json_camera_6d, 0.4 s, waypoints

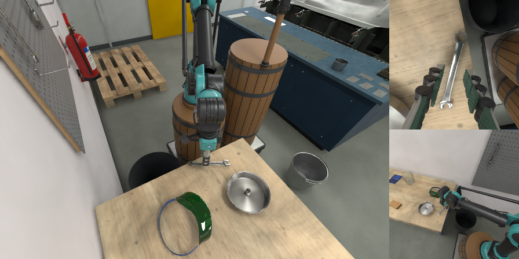R 40 112 721, -2 66 75, -3 -75 66, 34. Camera 659, 2 -66 -75
{"arm": {"position": [0.040, 0.112, 0.721], "rotation": [-0.999, 0.008, -0.035, -0.029, -0.755, 0.655], "gripper": 0.034}}

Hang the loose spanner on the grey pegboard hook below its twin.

{"arm": {"position": [0.037, 0.128, 0.737], "rotation": [-0.999, 0.011, -0.032, -0.030, -0.748, 0.663], "gripper": 0.034}}
